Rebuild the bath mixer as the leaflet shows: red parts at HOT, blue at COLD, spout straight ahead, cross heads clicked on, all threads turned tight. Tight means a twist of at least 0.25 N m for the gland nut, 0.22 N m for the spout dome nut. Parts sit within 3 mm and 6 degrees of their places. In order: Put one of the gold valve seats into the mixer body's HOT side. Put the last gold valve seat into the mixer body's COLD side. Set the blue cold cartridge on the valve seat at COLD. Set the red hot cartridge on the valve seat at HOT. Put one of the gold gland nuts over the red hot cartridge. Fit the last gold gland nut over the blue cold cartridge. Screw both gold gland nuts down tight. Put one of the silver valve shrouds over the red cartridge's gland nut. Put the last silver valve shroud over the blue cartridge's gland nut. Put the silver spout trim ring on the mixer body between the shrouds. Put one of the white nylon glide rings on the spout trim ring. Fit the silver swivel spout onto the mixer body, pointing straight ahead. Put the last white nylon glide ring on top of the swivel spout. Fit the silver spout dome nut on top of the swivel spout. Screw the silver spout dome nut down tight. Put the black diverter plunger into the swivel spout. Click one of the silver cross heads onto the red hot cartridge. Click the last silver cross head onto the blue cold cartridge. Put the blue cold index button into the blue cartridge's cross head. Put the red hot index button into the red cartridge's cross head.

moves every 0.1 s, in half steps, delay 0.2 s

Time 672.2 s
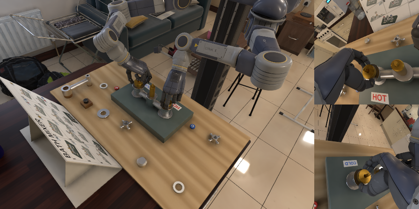C547 R491649424502600500599498512038t515521624i524574625m506574625r490540566l479539560e465603492 L523649395499600499531501595039t515480625i524426626m506426625r490459566l478461560e592586373

R500500503500508500500t501505499i500497499m500497499r500500499l500501499 L501498501500508500500t500496499i500503499m500502499l500500499
R501500501500528500500t501509499i500493499m500494499r500500497l501500497e492504526 L501498501500528500500t500492498i500506499m500506498r500500498l501499498e527486492
R501500501499554501500t502510499l501501497 L501500501500554500500t500489498i499507499m500507498r500500497l501500497
R500498503499580501500t502510498i499493499m500494499r500500497e486518580 L503500503500582500500l501499497e588484491
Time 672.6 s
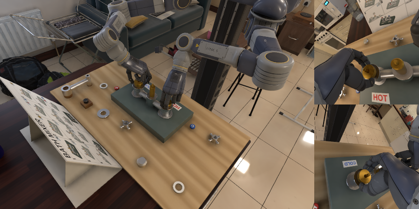C547 R491649424502600500600498506037t515522624i524573625m506574625r490540565l478539559e464604493 L523649395499600499537501593037t516479624i524427625m506426625r490459566l478461559e593586372

R500500503500598500500r500500497l501500498e488516594 L501498504500598500500r500500497
R501500501499594499500l500500498 L501498504500594500500r500500497l501500498
R501500501499584499500t501509498r500500497l500500498e496498571 L501500504500584500500l500500498e563470508
R500498503499576499500 L501500504501576501500r500500497l500500498
